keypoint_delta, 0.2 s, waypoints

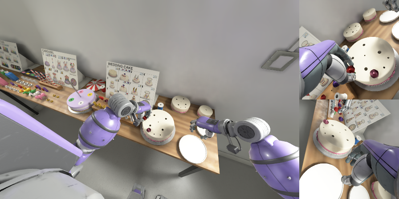R 247 497 214, 0 100 0, -64 0 77, 38, tips 15 21 124, 24 73 125, 6 73 125, -10 40 66. L -27 483 297, -1 100 0, -67 -1 -75, 18, tips 15 -29 124, 23 -62 125, 7 -62 125, -10 -42 56. Base. Head 20 48. Camera 635, 0 74 67, 100 0 0

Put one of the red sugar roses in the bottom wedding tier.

R500500500503500497497500503t500500500i500500500m500500500r500500500 L532509464510500511490500489t501490497i499505498m500505498r500499499 B500500500
